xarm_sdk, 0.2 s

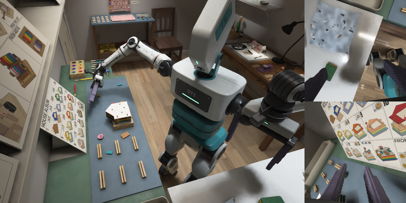R 423 -542 121, 70 61 -37, 8 -58 -81, 40. L 287 334 403, 0 0 -100, 0 -100 0, 128. Base. Camera 767 374 912, -53 -54 -65, -73 68 3
right.set_servo_cartesian([423.0, -542.0, 120.7, -114.5, -27.3, -37.3])
right.set_gripper_position(264)
left.set_servo_cartesian([286.6, 334.0, 403.1, 179.8, -0.1, 0.2])
left.set_gripper_position(850)
base.move(0.0, 0.0, 0.0)

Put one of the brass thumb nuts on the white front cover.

right.set_servo_cartesian([415.5, -562.6, 112.1, -121.4, -30.1, -28.0])
left.set_servo_cartesian([286.7, 333.9, 403.1, 179.8, -0.1, 0.2])
